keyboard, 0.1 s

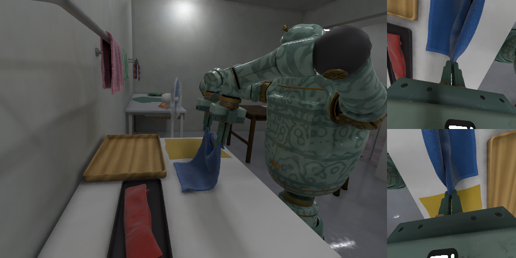R 69 223 846, -10 99 -9, -97 -12 -22, 4. L 105 215 661, -12 99 4, 97 10 23, 4. Base. Camera 386, 1 26 97, 100 -6 0

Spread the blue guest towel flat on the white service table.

L> d1
